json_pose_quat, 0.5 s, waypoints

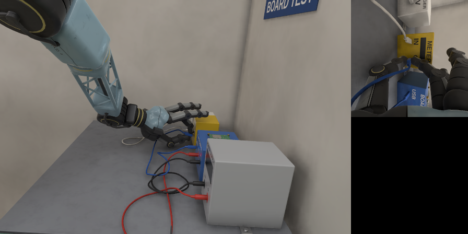R 954 -42 53, 92 -16 -35, 31 -22 92, 4, tips 0 -15 176, 30 97 175, 0 12 178, -30 97 175. Camera 413 -744 378, 55 79 -29, 83 -55 7
{"arm": {"position": [0.954, -0.042, 0.053], "rotation": [0.404, 0.672, 0.474, 0.401], "gripper": 0.004, "thumb": [0.000, -0.015, 0.176], "index": [0.030, 0.097, 0.175], "middle": [0.000, 0.012, 0.178], "ring": [-0.030, 0.097, 0.175]}}

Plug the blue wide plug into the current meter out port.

{"arm": {"position": [0.957, -0.041, 0.050], "rotation": [0.441, 0.679, 0.460, 0.366], "gripper": 0.000, "thumb": [0.000, -0.009, 0.174], "index": [0.030, 0.095, 0.176], "middle": [0.000, 0.004, 0.175], "ring": [-0.030, 0.095, 0.176]}}
